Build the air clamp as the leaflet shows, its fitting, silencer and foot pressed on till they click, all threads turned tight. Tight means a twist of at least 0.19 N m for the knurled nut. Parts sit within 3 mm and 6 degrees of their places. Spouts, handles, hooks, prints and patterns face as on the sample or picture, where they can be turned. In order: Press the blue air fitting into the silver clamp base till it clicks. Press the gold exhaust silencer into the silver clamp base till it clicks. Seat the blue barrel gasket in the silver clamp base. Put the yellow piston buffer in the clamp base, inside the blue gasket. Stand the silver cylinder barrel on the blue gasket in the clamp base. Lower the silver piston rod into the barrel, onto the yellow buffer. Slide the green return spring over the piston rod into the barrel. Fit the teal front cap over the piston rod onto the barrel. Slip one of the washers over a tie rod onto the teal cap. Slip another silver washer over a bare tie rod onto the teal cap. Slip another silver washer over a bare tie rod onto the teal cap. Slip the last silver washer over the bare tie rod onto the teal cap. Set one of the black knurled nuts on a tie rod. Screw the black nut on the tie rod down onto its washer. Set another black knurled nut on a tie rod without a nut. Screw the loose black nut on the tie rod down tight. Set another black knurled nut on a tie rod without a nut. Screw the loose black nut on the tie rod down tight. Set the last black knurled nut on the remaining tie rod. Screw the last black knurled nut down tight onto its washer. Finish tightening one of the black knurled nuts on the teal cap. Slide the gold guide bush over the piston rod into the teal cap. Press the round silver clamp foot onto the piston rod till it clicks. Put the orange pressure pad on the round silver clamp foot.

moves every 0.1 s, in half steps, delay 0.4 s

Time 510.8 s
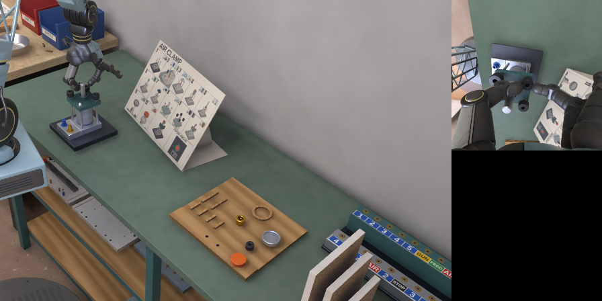C538 R402754655500600500566500575017t500480658i530624657m500521660r470624657e385595579

R502502498500572500500t500523484i500492505r500492505
R502502498500536500500i500492505r500492505
Ri500492505r500492505
Ri500492505r500492505
Ri500492505r500492504
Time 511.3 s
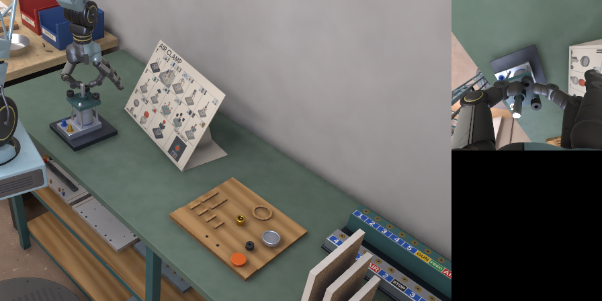C538 R402754655500600500596500527016t500480659i530613666m500519660r470612666e381595580

R504502499502506500500i500491504r500491504
R504502499502520500500
R502502498500528500500
R502502498500522500500
hold
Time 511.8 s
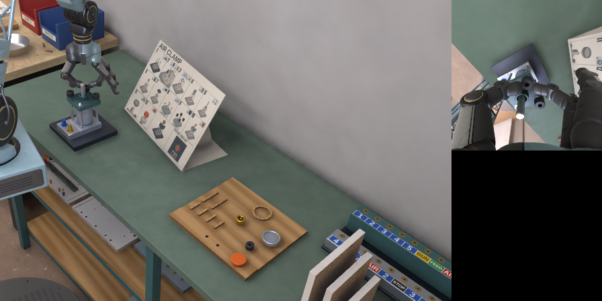C538 R402754655500600500598500520016t500480659i530601674m500519660r470600673e380595580

hold
Rt500516490m500475485
R504504499t500504498m500493497
Rt500499500m500500501
Rm500501500
Rt500499500m500502500
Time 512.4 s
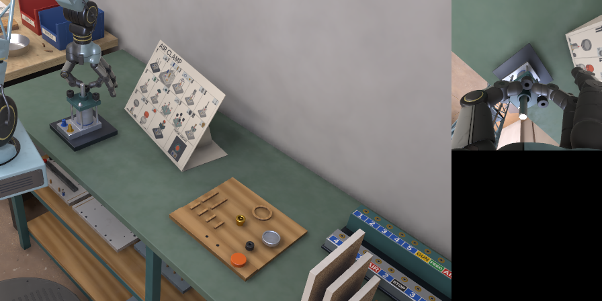C538 R402754655500600500600500508016t500480659i530595675m500519660r470595675e379595580

Rt500498500
Rt500495500i500502499m500504500r500502499
Rt500493500i500513494m500504500r500513494
Rt500496499i500516491r500516491
Ri500520488r500520488
Ri500516489r500517488
